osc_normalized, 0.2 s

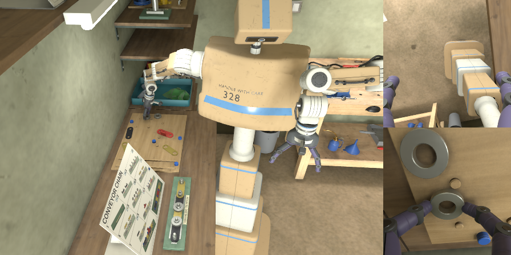R -267 -642 28, 2 -20 -98, 100 5 1, 38, tips 0 -28 146, 0 27 146. L 355 201 444, 0 0 -100, 0 -100 0, 126, tips 0 75 146, 0 -74 147. Base. Camera 1121 74 1160, -75 -22 -63, -28 96 0

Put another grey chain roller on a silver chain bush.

[-0.012, -0.020, 0.117, -0.006, 0.019, 0.000, 0.63, 0.000, 0.000, 0.000, 0.000, 0.000, 0.000, 0.005, -0.007, 0.000, 0.000, 0.000, 0.000, -1.00, 0.000, 0.000, 0.000, 0.000, 0.000, 0.000, 0.000, 0.000, 0.000]
